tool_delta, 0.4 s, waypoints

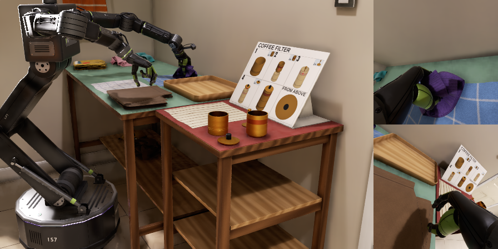R -187 359 1662, 8 100 2, 98 -8 16, 39, tips 15 20 125, 24 74 126, 6 74 125, -10 41 66, -21 39 59. L -8 434 2273, 1 100 0, -41 0 -91, 13, tips 15 -36 121, 23 -65 124, 6 -64 123, -9 -40 59, -21 -40 53. Base. Camera 1243, 0 31 95, 100 1 0

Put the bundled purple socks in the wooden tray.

R500500500500500500501t500500500i500500500m500500500r500500500l500500500 L504504455501500502487t502484495i499510498m499511497r499498498l500499499 B500500500
